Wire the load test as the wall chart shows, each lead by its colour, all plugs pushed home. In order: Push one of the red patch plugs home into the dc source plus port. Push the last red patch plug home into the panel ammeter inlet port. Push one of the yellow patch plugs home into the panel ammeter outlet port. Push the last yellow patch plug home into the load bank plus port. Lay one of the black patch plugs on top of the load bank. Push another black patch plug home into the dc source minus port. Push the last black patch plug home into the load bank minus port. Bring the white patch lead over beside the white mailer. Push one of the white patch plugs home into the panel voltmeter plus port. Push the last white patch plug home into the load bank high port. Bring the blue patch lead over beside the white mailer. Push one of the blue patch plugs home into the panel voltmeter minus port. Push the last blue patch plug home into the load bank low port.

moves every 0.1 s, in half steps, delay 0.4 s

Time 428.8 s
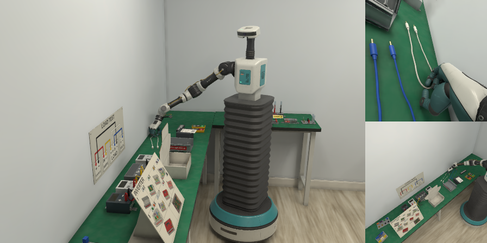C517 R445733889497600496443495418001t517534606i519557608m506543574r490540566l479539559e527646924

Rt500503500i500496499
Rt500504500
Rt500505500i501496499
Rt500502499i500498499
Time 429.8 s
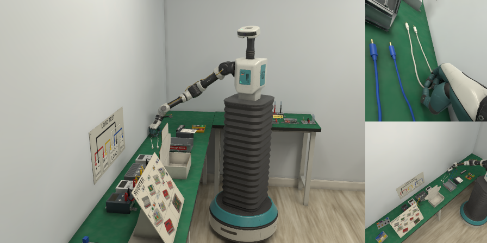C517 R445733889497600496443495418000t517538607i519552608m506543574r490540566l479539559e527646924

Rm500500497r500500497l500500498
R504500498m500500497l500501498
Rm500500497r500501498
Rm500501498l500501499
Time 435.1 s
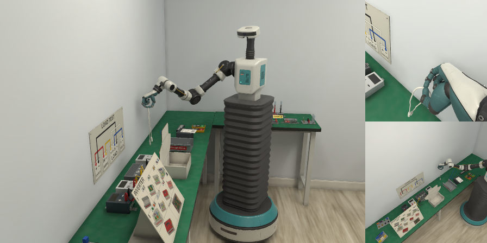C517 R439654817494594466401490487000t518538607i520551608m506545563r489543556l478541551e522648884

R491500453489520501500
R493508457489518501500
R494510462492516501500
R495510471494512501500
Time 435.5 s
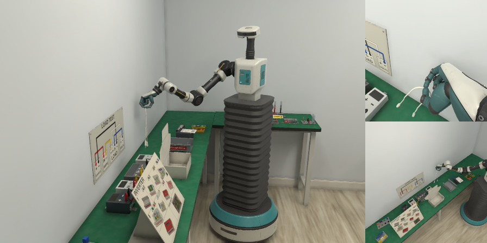C517 R436651806488591460401487502000t518538607i520551608m506545563r489543556l478541551e525647868

R499504484496506502500
R504500495
hold
hold
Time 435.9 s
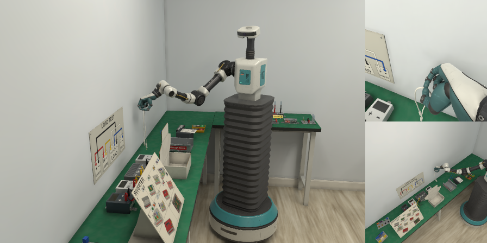C517 R433653796481587455402488516000t518538607i520551608m506545563r489543556l478541551e528645858

hold
hold
hold
hold
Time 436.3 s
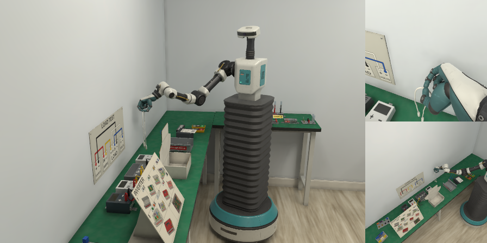C517 R433654795480587454402487518000t518538607i520551608m506545563r489543556l478541551e529645856

hold
hold
hold
hold
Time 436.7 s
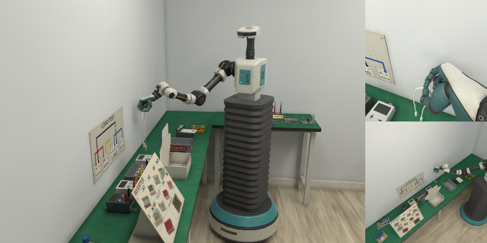C517 R433654795480587454402487518000t518538607i520551608m506545563r489543556l478541551e529645856

hold
hold
hold
hold
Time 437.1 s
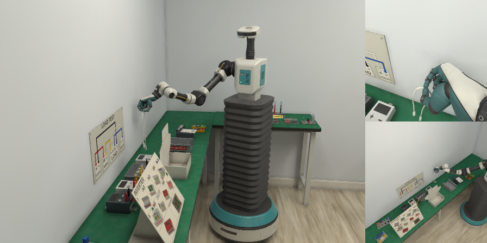C517 R433654795480587454402487518000t518538607i520551608m506545563r489543556l478541551e529645856

hold
hold
hold
hold
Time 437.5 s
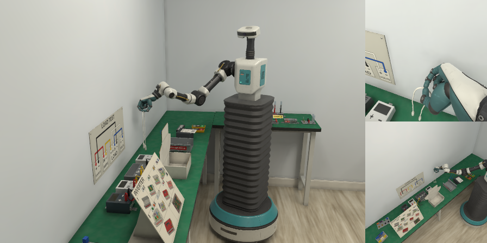C517 R433654795480587454402487518000t518538607i520551608m506545563r489543556l478541551e529645856

hold
hold
hold
hold
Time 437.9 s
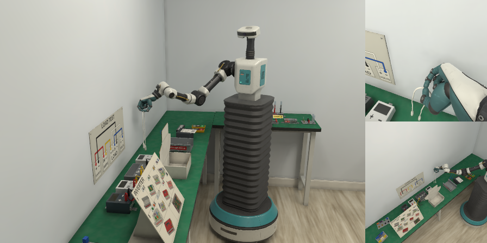C517 R433654795480587454402487518000t518538607i520551608m506545563r489543556l478541551e529645857

hold
hold
R502504497498502499500
R505514494497502498500
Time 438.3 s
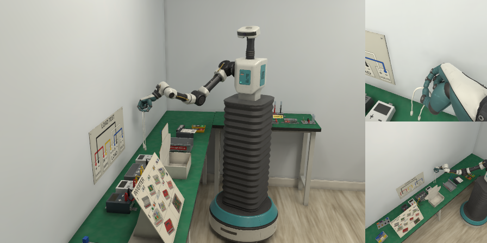C517 R433654795480587454402487518000t518538607i520551608m506545563r489543556l478541551e529645857

R507520490495500496500
R507522490496498495500
R509522492496498495500
R512522491
R515524491498498496500
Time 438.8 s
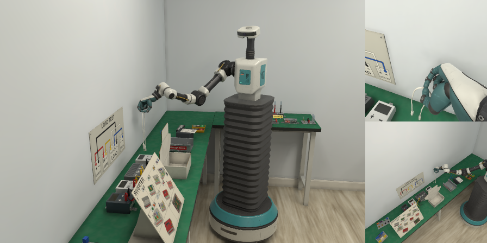C517 R433656794481587454403488519000t518538607i520551608m506545563r489543556l478541551e529645856

R516524489498498496500
R517522491498498496500
R519522492498498496500
R520522493498496496500
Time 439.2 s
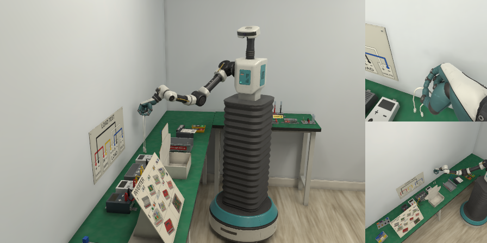C517 R434661792484586452402492518000t518538607i520551608m506545563r489543556l478541551e530646856

R522524491500496497500
R525526491501496496500
R525526491499496494500
R526528490499496494500
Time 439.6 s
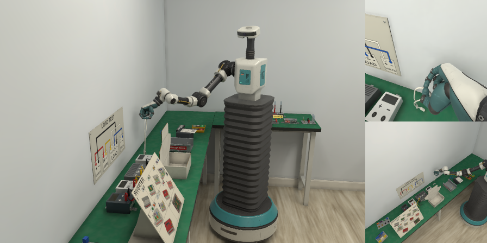C517 R437667790487586450402495517000t518538607i520551608m506545563r489543556l478541551e532648856

R529532489499494494500
R531534489501494496500
R534534488501494496500
R537536488501494496500
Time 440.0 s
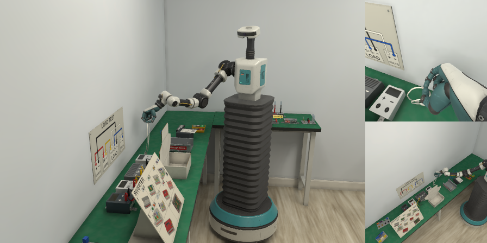C517 R442673788491586450401498514000t518538607i520551608m506545563r489543556l478541551e534650856

R541538489499492494500
R541540489500492493500
R543542490500492493500
R545542491502492494500
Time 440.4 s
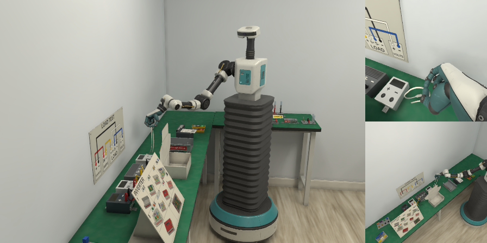C517 R448680785497586450401502510000t518538607i520551608m506545563r489543556l478541551e537653856

R546544493502490494500
R546544493502490494500
R548544494500492493500
R548542494502492494500
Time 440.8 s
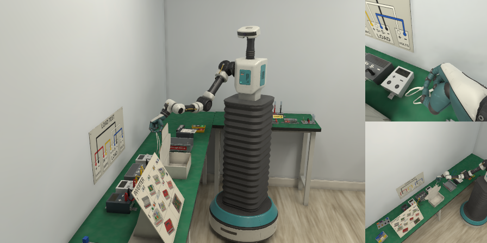C517 R456689783503587450400507505000t518538607i520551608m506545563r489543556l478541551e541657857

R548542494502490494500
R548542494502490494500
R548542494502490494500
R549542492502490494500
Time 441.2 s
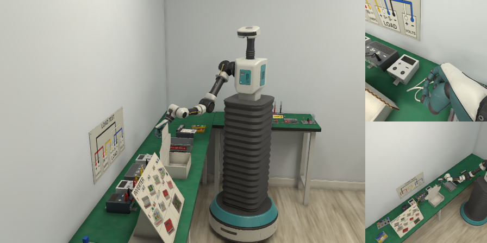C517 R465699781510587451401511499000t518538607i520551608m506545563r489543556l478541551e546661858

R549538489502490494500
R551540489505490494500
R551536486504490495500
R552536482504488495500
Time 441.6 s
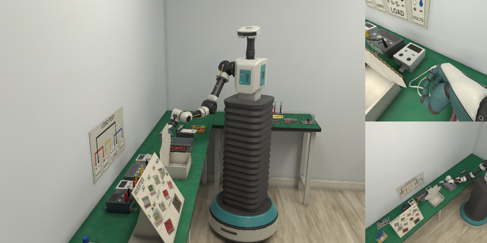C517 R475709780517587454402515492000t518538607i520551608m506545563r489543556l478541551e551664859

R550532481505488496500
R553532477505486496500
R552528475505486496500
R552526475505486496500
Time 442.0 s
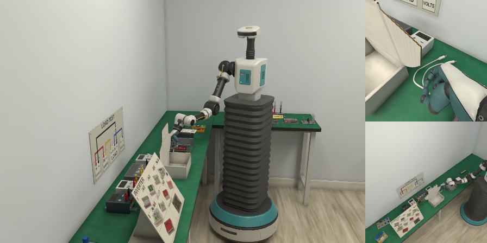C517 R485717778524587458403520485000t518538607i520551608m506545563r489543556l478541551e556665858

R550522475507486498500
R545520477507486498500
R541516476506486499500
R536512480504488498500
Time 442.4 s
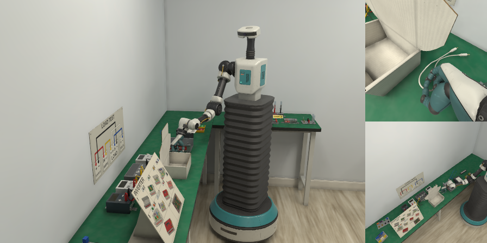C517 R495725774531588463405523477000t518538607i520551608m506545563r489543556l478541551e560665854

R529508485504490498500
R519504492
hold
hold
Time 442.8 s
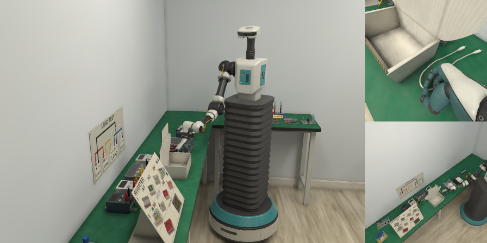C517 R505730769535589471409526469000t518538607i520551608m506545563r489543556l478541551e563664850

hold
hold
hold
Rt500503497i499498497m500499502r500500502l501500501
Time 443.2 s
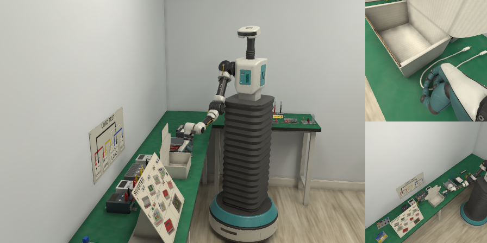C517 R508732767537589474410528465000t518538607i520551608m506545563r489543556l478541551e564662847

Rt500495499i498508499m500498507r500500504l501499503
Rt500489501i498515500m500500508r501498507l501497506
Rt500488502i498515501m500499509r500499504l501498507
Rr500499503
Rt500498499i499505500r500500502
Rt500500499i499504500r500500502l500500501
Rr500500502
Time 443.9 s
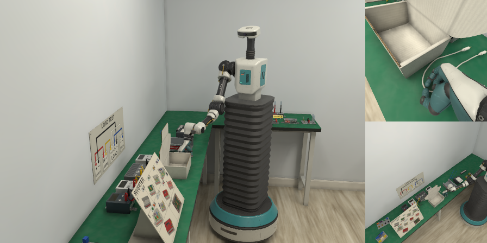C517 R508731767537589474410528465002t518534606i519558607m506544569r490542560l479540554e564662847

hold
Rr500499501
Rr500499501
hold
Ri500501501
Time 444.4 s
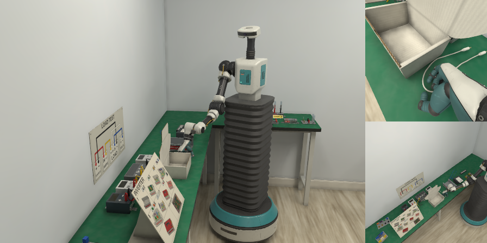C517 R508731767537589474410527465014t518527606i517568607m506543575r490541565l479539559e564662847

R504488501
R503468502
R504446505498498499500i500500501
R505430514i500499500
R506428522500498497500
R506432528
R507450523
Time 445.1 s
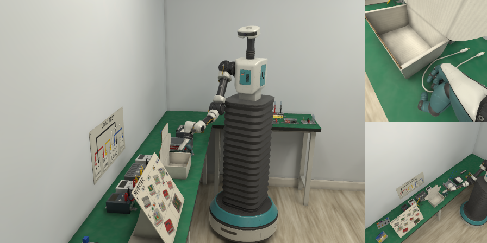C517 R508727767537589474410527465014t517527606i517569608m506543575r490540566l479539559e564663848

R506474512
hold
hold
hold
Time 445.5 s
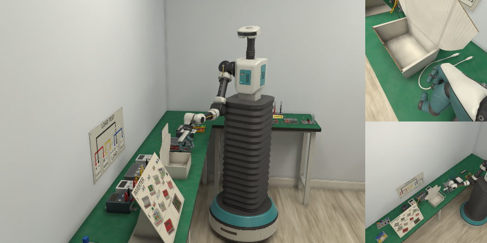C517 R509714771539588474411528464014t517527606i517568608m506543575r490540566l479539559e567666852

hold
Rt500498504i499503505
Rt500488514i497515515
Rt500474517i498529516
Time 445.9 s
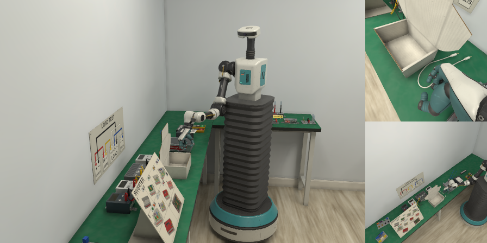C517 R509713772539588474411529464014t517527606i517568608m506543575r490540566l479539559e567667854

Rt500468512i499531508
Rt500475504i501520501
Rt498487499i501508499
Rt498495498
Ri500501500
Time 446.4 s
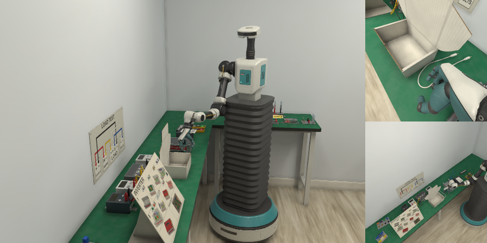C517 R509713772539588474411529464035t518514620i514585623m506543575r490540566l479539559e567667854

R499494504500502503500t499506501i500495502
R486482527502506507500t499516501i500488501
R472470556505512514500t500516501i500488501
R459458587509518522500t500512500i500489500
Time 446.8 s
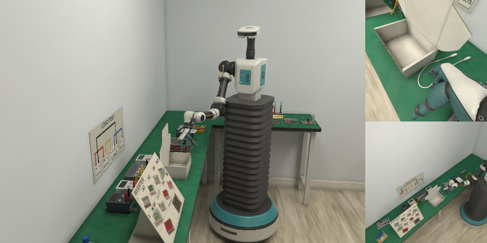C517 R509713772539588474411529464070t516489624i515605624m506543575r490540566l479539559e567667854

R454452603510522526500t500512500i500488500
R455452611509524527500t500514500i500488500
R457458615509524527500t500513500i500489500
R464468619512522527500t500510500i500488500
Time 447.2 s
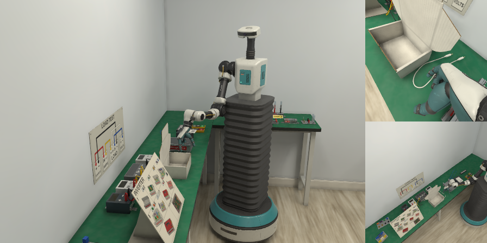C517 R506710777534590474408525469051t515502625i515594626m506543575r490540566l479539559e567669857

R468474624512522527500t500508500i500488500
R474482626512524527500t500508500i500488500
R478486627514524528500t500500499i500497500
R482490628514522528500t500506498i500493498m500500498r500500499l500500499
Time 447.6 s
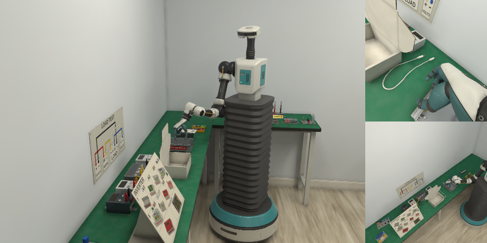C517 R496702799512596476401509485029t515517624i515580626m506543575r490540566l479539559e569674871

R485494627515520527500t500503500i500497500m500501500r500500501l501500500
R490496628515520527500t500502501
R492498628515522527500t500501501m500500501r500500501l500500501
R498500627516520528500t500502500i500496499
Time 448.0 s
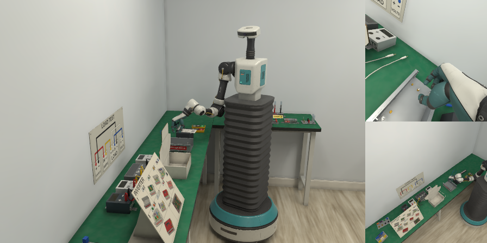C517 R488698825490598484401490501014t515526624i515567626m506543575r490540566l479539559e569677890

R501502627518520526500t500502500i499500500
R504504626516518525500i500501500
R505504625516518525500
R508506627516516525500
